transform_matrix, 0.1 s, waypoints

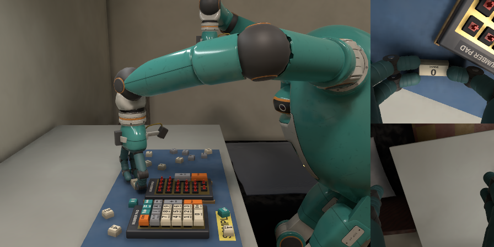R 392 -133 221, 0 0 -100, 0 100 0, 126, tips 0 -75 146, 12 74 147, -12 74 147. L 537 365 17, 0 1 -100, -52 85 1, 30, tips 0 26 129, 12 -22 130, -12 -22 130. Camera 337 1071 349, 11 -96 -25, -99 -12 -1
right matrix: -1.000 0.002 0.000 0.392 0.002 1.000 0.001 -0.133 0.000 0.001 -1.000 0.221; gripper: 0.126; thumb: 0.000 -0.075 0.146; index: 0.012 0.074 0.147; middle: -0.012 0.074 0.147
left matrix: -0.854 -0.520 -0.005 0.537 -0.520 0.854 0.011 0.365 -0.002 0.012 -1.000 0.017; gripper: 0.030; thumb: 0.000 0.026 0.129; index: 0.012 -0.022 0.130; middle: -0.012 -0.022 0.130

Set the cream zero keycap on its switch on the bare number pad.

left matrix: -0.854 -0.520 -0.005 0.523 -0.520 0.854 0.011 0.368 -0.002 0.012 -1.000 0.043; gripper: 0.015; thumb: 0.000 0.024 0.128; index: 0.012 -0.019 0.129; middle: -0.012 -0.019 0.130
